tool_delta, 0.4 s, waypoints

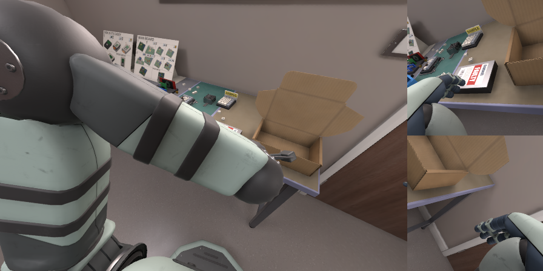R 495 322 103, 0 100 0, 28 0 96, 81, tips 13 -10 103, 18 89 104, 3 90 105, -11 90 102. L 122 359 257, 30 95 11, 21 5 -98, 81, tips 13 31 89, 18 -109 90, 3 -110 91, -11 -110 88. Base. Head 16 45. Camera 1262, 0 71 71, 100 0 0

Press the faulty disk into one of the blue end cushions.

R502501500500500500500 L503392515490482545500t500496503i500503503m500503502r500504503 B500500500
